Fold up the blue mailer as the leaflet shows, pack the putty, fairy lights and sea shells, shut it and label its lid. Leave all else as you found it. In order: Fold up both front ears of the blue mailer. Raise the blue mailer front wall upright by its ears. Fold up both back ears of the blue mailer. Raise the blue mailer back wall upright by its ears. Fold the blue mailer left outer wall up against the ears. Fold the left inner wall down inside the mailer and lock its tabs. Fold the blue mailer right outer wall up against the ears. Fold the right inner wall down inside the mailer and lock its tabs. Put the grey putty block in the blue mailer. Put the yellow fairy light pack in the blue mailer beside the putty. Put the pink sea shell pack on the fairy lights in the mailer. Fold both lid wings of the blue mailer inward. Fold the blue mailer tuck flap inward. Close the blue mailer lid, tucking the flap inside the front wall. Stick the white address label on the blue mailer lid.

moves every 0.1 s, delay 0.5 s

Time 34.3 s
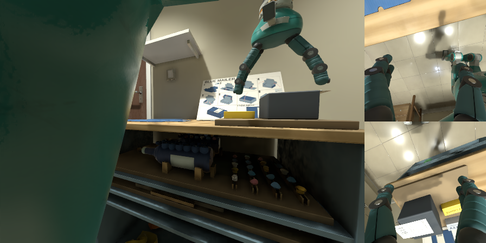C502 R557480319500600500424500565126t500425646i512574647m488574647e595434257 L452464345500600499576500435126t500575645i512426647m488426647e397440309 E540503

hold
R500498500 L500499500
R500495500e501503502 L500495500e499496499
R499490499e501503503 L499491499e499491499
R499486499e500499503 L499487499501500499500e498487499
R500482500e498494502 L499481498e497484498
R500479500e497490502 L497476497501500499500e497481496
R500476500e496488501 L496471496502500498500e497481496
R500476500e495487501 L496472496502500498500e496482496
R500478500e496486501 L497474496502500498500e496481495
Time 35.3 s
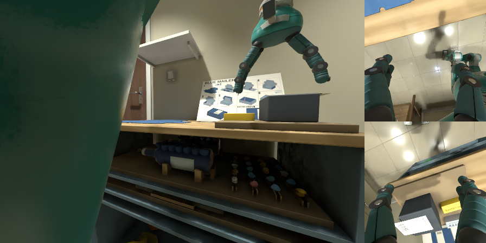C502 R557479319500600500424500565126t500425646i512574647m488574647e595437257 L451463345500600500576500435126t500575645i512426647m488426647e397441309 E540503

R500479500e496485500 L497477496502500499500e496481495
R500480500501500499500e497485500 L497477496502500499500e496481495
R500479500e496484500 L497476497502500498500e496481496
R500479500500500500500e496483500 L497475497502500498500e496481496
R500478500e496482499 L497474496502500498500e496480495
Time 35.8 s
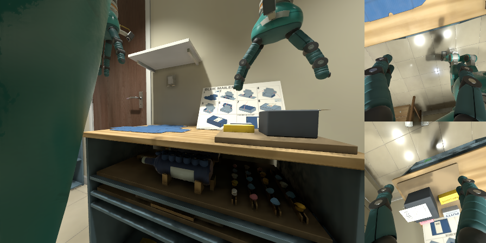C502 R556477319500600500424500565126t500425646i512574647m488574647e593442258 L450460343503600503576500435126t500575645i512426647m488426647e395442307 E540503

R500480500e496483499 L497476496502500499500e496481495
R500478500e495482499 L497474496502500498500e496481495
R500479500e496482499 L497474496502500498500e496481495
R499478500e495482499 L496473495503500498500e495480494
R499477500e495481499 L495471494503500498500e494479493
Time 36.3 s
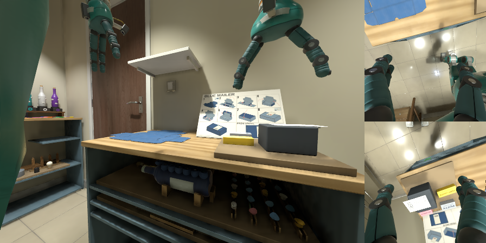C502 R556477318501600501424500565126t500425646i512574647m488574647e590445257 L448458341506600507576500435126t500575645i512426647m488426647e392442304 E540503

R500477500e495479498 L494469494503500497500e494479492
R500479499e495480497 L494471494503500497500e494481493
R500480500501500499500e495481497 L494470493504500497500e493481492
R500479500e494480497 L494468492504500497500e492480491
R499477500e492478496 L492466490504500496500e491479489
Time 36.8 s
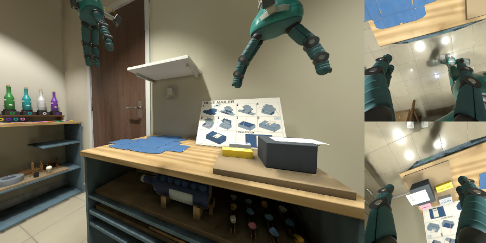C502 R555476317501600501424500565126t500425646i512574647m488574647e587446256 L445454337510599512576500435126t500575645i512426647m488426647e389443300 E540503

R499478500e491478496 L491466489505500496500e490481489
R499479499e490479495 L489464487505500495500e489480487
R500478500e488478494 L487461485506500495500e487480485
R500479500e486478494 L485461483507500494500e486481483
R500483500e485481494 L484465482507500494500e485485483
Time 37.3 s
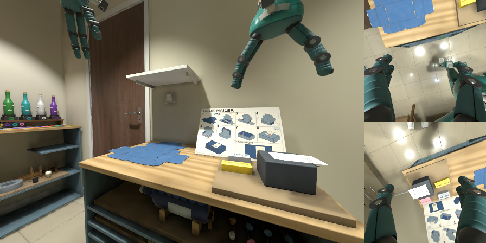C502 R554477315502600501424501565126t500425646i512574647m488574647e583448253 L441450332516597518576500435126t500575645i512426647m488426647e384445294 E540503

R501488501e483484493 L486470483506500495500e485487484
R501491501499500500500e480486493 L488477486505500496500e486487484
R501497501499500501500e484493496 L492486491503500497500e490492489
R501504502499500501500e493503500 L496495496e496498496
R502504502
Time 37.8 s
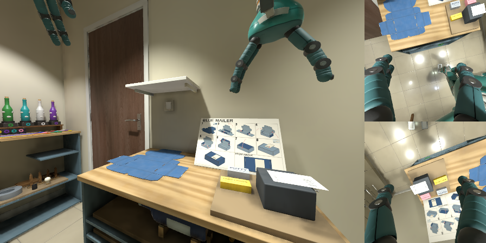C502 R553480314502600501424500565126t500425646i512574647m488574647e575451249 L433445323525592529576500435126t500575645i512426647m488426647e377450285 E540503

hold
L499497499
hold
E499501
E484511
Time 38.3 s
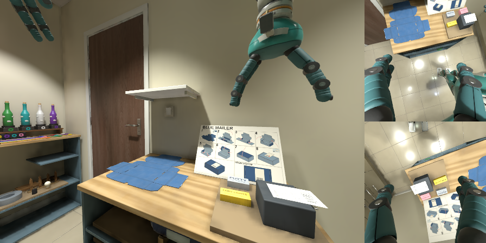C502 R553489314500600499424501565126t500425646i512574647m488574647e567456246 L428446318530589535576500435126t500575645i512426647m488426647e370454278 E540503

E455532
E422556
E395575
E383583
E390579
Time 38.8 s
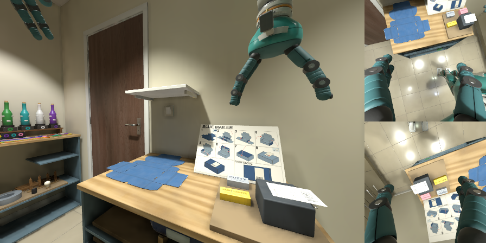C502 R553488314501600500423501564126t500425646i512574647m488574647e567456247 L428445317530589535576500435126t500575645i512426647m488426647e370454278 E540503

E415561
E449536
hold
hold
hold
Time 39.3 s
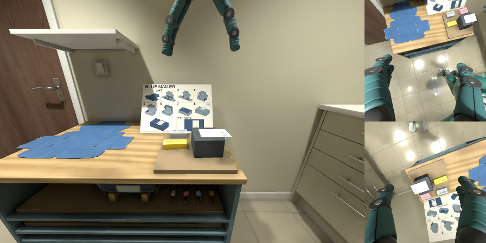C521 R508480327501600500403501523126t500425646i512574647m488574647e551448273 L395437273511589545597500476126t500575645i512426647m488426647e362446212 E514522

hold
hold
hold
hold
hold
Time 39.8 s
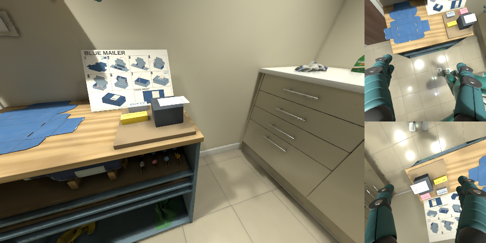C531 R484476326501600500400501500126t500425646i512574647m488574647e539444284 L387433247500589546600500500126t500575645i512426647m488426647e369442180 E500531

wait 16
R513516501500500502500t500506500i500494500m500494500e526509509 Lt500494500i500506500m500506500
R526533501500500504500t500512500i500488500m500488500e550515515 Lt500488500i500512500m500512500
R534541502499500504500e557516512 Lt500488500i500512500m500512500
R533540502499500504500t500510499i500490499m500490499e551518508 Lt500490500i500511500m500511500
R531541501499500504500t500507500i500489500m500489500e546525505 Lt500493500i500511500m500511500
R531540501500500504500t500506500i500489500m500489500e543528501 Lt500495500i500511500m500511500
R532538502500500504500t500505500i500488500m500488500e541527497 Lt500495500i500511500m500511500
R532539502500500504500t500506499i500489498m500489498e538527495 Lt500494499i500511498m500511498
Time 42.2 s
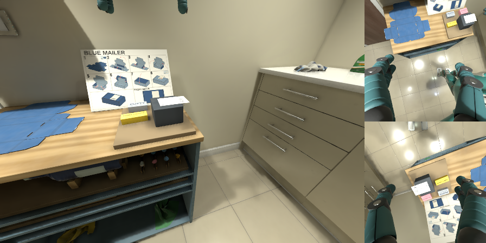C531 R489483326498600501400498499120t500431646i512568647m488568647e550448287 L387434247501589546600500500121t500569646i512432647m488432647e369442180 E500531

R532541501500500504500t500507500i500488494m500488494e536527493 Lt500493499i500511494m500511494
R531539502500500504500t500508500i500488488m500488488e534526491 Lt500492500i500512489m500512489
R531539502500500504500t500509499i500487486m500487486e531529489 Lt500491499i500513486m500513486
R529538501500500504500t500509495i500489489m500489489 Lt500491496i500511489m500511489
R518522501t500509492i500490495m500490495 Lt500491492i500511494m500511494
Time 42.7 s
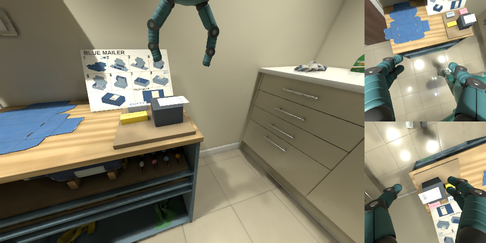C531 R507505327490600500400490499091t500443646i512551647m488551647e574460289 L387433247500589546600500500091t500557646i512449647m488449647e369442180 E500531

R506507500t500510488i500497498m500497498 Lt500491489i500503498m500503498
Rt500512488i500495500m500495500 Lt500488487i500505499m500505499
R499500500t500510492 Lt500489491
Rt500508496i500497500m500497500 Lt500492495
Rt500506499 Lt500494499
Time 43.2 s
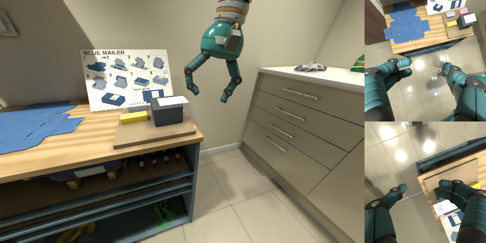C531 R523526327483599500401483499059t500455644i512531632m488531632e593475283 L387433247500589546600500500059t500545644i512469633m488469633e369442180 E500531

Rt500498503i500497499m500497499 L501500501t500503503i500503499m500503499
Rt500502500i500500499m500500499 L502501501500500499500t500497500i500501500m500501500
Rt500502499 L503503503500501498500
Ri500501500m500501500 L505504504500501496500i500499501m500499501
L506504505500501495500
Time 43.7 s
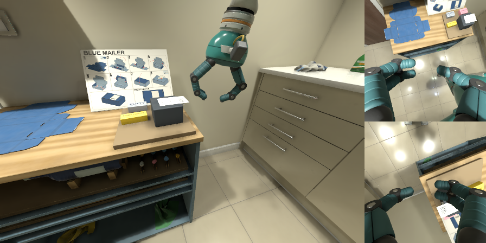C531 R525528328483598500402483499037t500471630i512524631m488524631e594477283 L387433247500589546600500500037t500529629i512475630m488475630e369442180 E500531

L508505506500501494500
L510506507501501493500
L511506508500501492500e498505503
L512506508500502491500e497506505
L514507510500502490500e498506503
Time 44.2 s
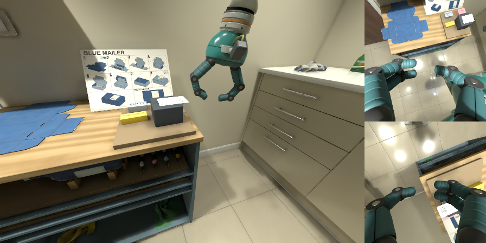C531 R525528328483598500402483499032t500474630i512524630m488524630e594476283 L389434249504589546600496499032t500525629i512477630m488477630e369442180 E500531

L516508510499501489500e498505502
L518508510499501487500e498506503
L519506510499501485500e498507502
L520508510498501484500e498507503
L522506510498501483500e498507502
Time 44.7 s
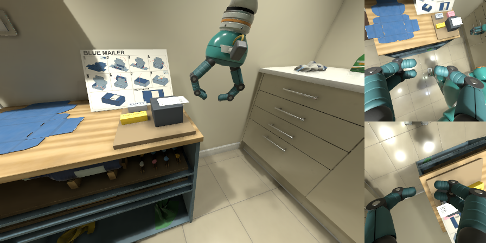C531 R525528327483598500402483499032t500475629i512524630m488524630e594476283 L394438252517587546598483497032t500525629i512476631m488476631e368444181 E500531

L523505510497500482500e498506503
L524505511496500480500e497509506
L524503511495500479500e497509505
L524501511494499478500e498508505
L524499511492498477500e498508505
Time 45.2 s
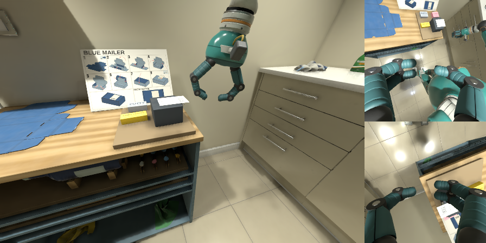C531 R525528327483598500402483499032t500475629i512524630m488524630e594476283 L405441258539581543591458496032t500525629i512476631m488476631e367448183 E500531

L524497511491497475500e497512506
L522495512490497474500e497511506
L520495513488497474500e497511506
L518494515486496473500e498510507
L516493517485496472500e498511507
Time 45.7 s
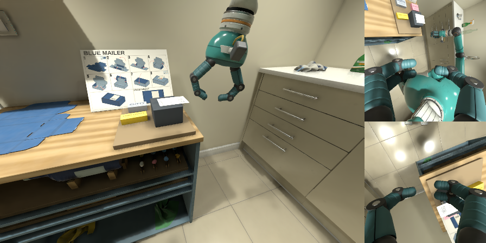C531 R525528328483598500402483499032t500475629i512524630m488524630e594477283 L419443263567564537569427501032t500525629i512476631m488476631e366452185 E500531

L513493519483495471500e498512508
L510492520481495471500e498511508
L507495523478495471500e498511509
L504499527477494471500e498513509
L501501530477494471500e498512508
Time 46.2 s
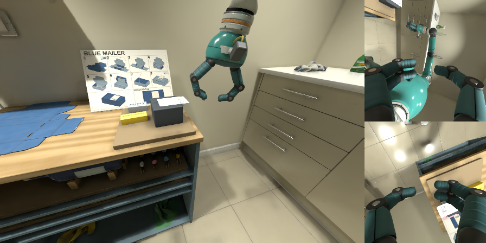C531 R525528328483598500402483499032t500475629i512524630m488524630e594477283 L432440270589533531526406524032t500525629i512476631m488476631e364458189 E500531

L497504532476493471500e499511509
L493509535477492472500e499510508
L489513536482490476500e499509507
L485516534487488481500e499507505
L483520531490487486500e500504505
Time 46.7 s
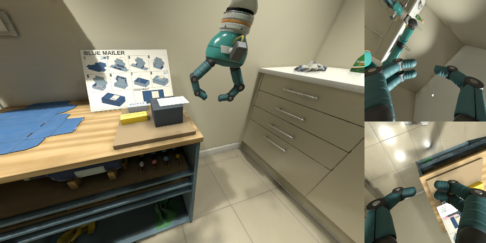C531 R525529327483598500402483499032t500475629i512524630m488524630e594477283 L437436283593495536473423558032t500525629i512476631m488476631e363464194 E500531

L482523527492486491500e500504503
L481527525493485496500e500504502
L481528523494485499500e500503501
L481533521493486502500e500502501
L483538518492487504500e499502500
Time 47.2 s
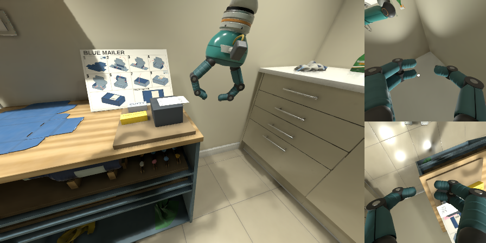C531 R525528328483598501402483499032t500475629i512524630m488524630e594476283 L432440302576470557436470571032t500525629i512476631m488476631e363468199 E500531

L485539514491488505500e500502499
L487542511490490507500e500502499
L489547508488492508500e499502500
L492549505487494508500e500503500
L496550501486497509500e500503500
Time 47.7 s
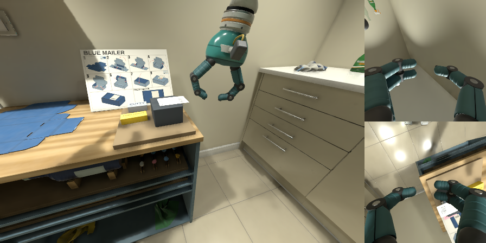C531 R525528327483598500402483499032t500475629i512524630m488524630e594476283 L421456316556474579417484554032t500525629i512476631m488476631e363470200 E500531

L499553497485499508500e501504500
Re501501500 L504556493483502506500e500505503
L512559491480507502500e501508508
L520553492478511496500e501514513
L525539496478511492500e502516519
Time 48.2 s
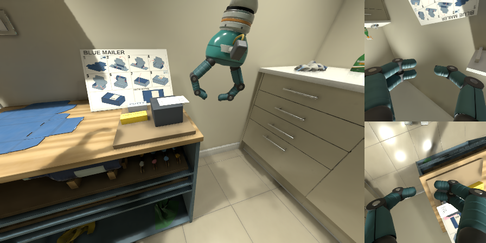C531 R525528328483598501402483499032t500475629i512524630m488524630e594476283 L415480322543497590411483542032t500525629i512476631m488476631e363470200 E500531

L525529501479508490500e503515524
L523520504481506491500e503512524
L522517504481505492500e504511525
L521515505481505494500e505510526
L520514505482504495500e506508527
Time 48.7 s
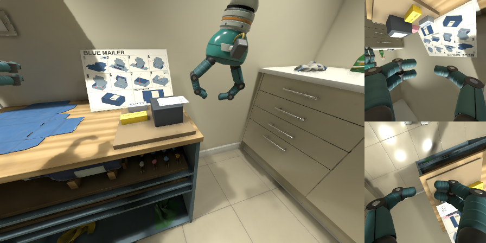C531 R525528328482598501402482499032t500475629i512524630m488524630e594476283 L420511318551529581417494555032t500525629i512476631m488476631e363477203 E500531

L520514504482503497500e507506527
L519514503481502499500e507505528
L517510504482502501500
L516511503482502502500
L513507503483501503500
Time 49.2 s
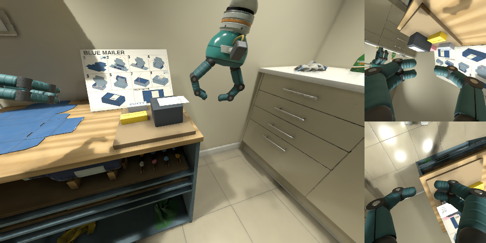C531 R525528328483598501402483499032t500475629i512524630m488524630e594477283 L433524319566546559426529561032t500525629i512476631m488476631e365484217 E500531

L512508502484500504500
L510507503485499506500
L508505503486498507500
L506504503487498508500e510490523
L504503503488497508500e511489523
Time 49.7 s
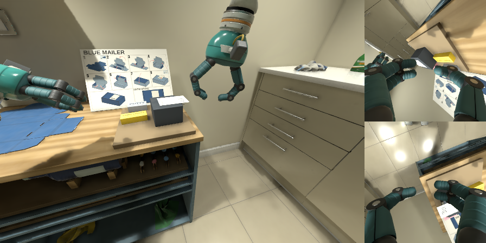C531 R525528328483598501402483499032t500475629i512524630m488524630e594476283 L443530321569562537429549550032t500525629i512476631m488476631e369486232 E500531

L502500503489496509500e511490521
L501500503490496510500
L500499504491496509500
L499498504492496509500e510489518
L498496504493496509500e509486516
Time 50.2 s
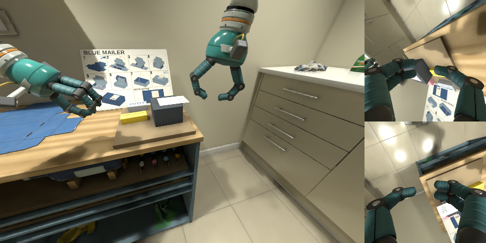C531 R525528328483598500402483499032t500475629i512524630m488524630e594476283 L448535321561577519422553534032t500525629i512476631m488476631e375484246 E500531

L497495504494495509500e509488514
L497495504495495509500e509490513
L496496503495496509500e508490512
L496495503496496508500e508491510
L496494504497496507500e507492508
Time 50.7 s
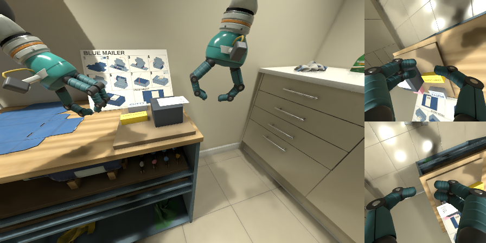C531 R525528327483598500402483499032t500475629i512524630m488524630e594477283 L448535323545589508412543519032t500525629i512476631m488476631e381479256 E500531

L497494503498496506500e506492507
L497497502498496506500e505494506
L497495503499497505500
L497496502499498504500
L498497501499498503500
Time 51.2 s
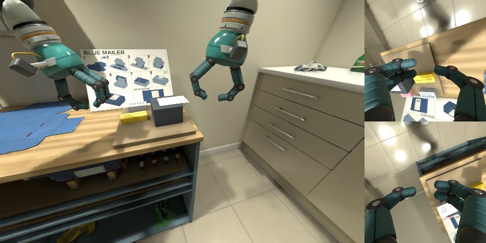C531 R525528327483598500402483499032t500475629i512524630m488524630e594477283 L445532325529596502405529508032t500525629i512476631m488476631e385473263 E500531

L499498501
L500499501500499501500
hold
hold
hold
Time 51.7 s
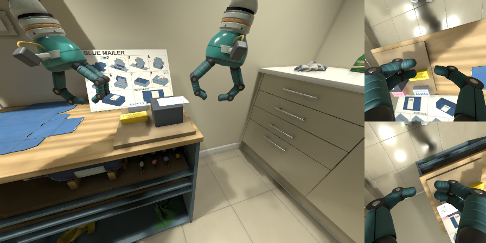C531 R525528328483598501402483499032t500475629i512524630m488524630e594477283 L443530326519598500402519501032t500525629i512476631m488476631e388470266 E500531

hold
B500503501
B501506502
L498500500 B502509504
B503512505
B503515506
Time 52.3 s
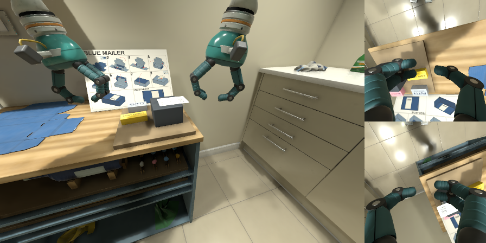C531 R525528328483598500402483499032t500475629i512524630m488524630e594477283 L443529327518598500402518499032t500525629i512476631m488476631e388470266 E500531

B503518507
B503521508
B504524509
B505526510
B505528511
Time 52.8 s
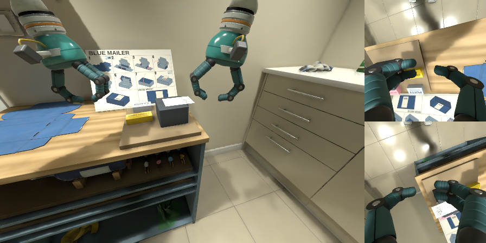C531 R525528328482598500402482499032t500475629i512524630m488524630e595477282 L443529327517598500402517499032t500525629i512476631m488476631e389470266 E500531

B505530512
B506533513
B506534513
B506536514
B507537514
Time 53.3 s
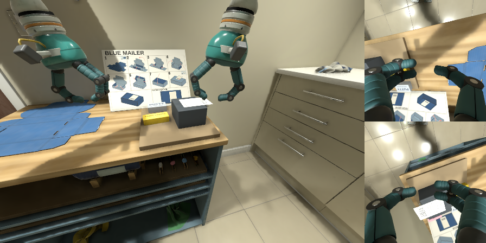C531 R525528328483598500402483499032t500475629i512524630m488524630e596477282 L443529327518598500402518499032t500525629i512476631m488476631e390470266 E500531

B507538515
B507538515
B506539515
B506539515
B507539515
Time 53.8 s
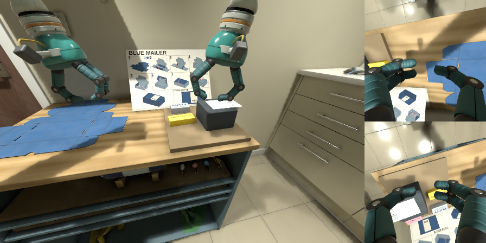C531 R525528328483598500402483499032t500475629i512524630m488524630e596477282 L443529327518598500402518499032t500525629i512476631m488476631e391470266 E500531

B507539515
B507538515
B507537515
B506536515
B506535514
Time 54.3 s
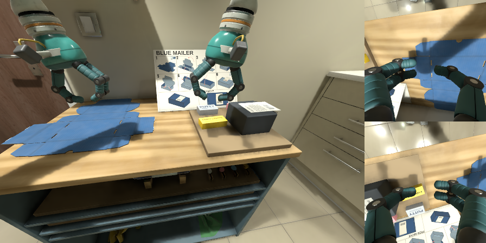C531 R525528328483598500402483499032t500475629i512524630m488524630e597477282 L443529327518598500402518499032t500525629i512476631m488476631e391470266 E500531

B506534513
B505532512
B505529511
B505527510
B505525510
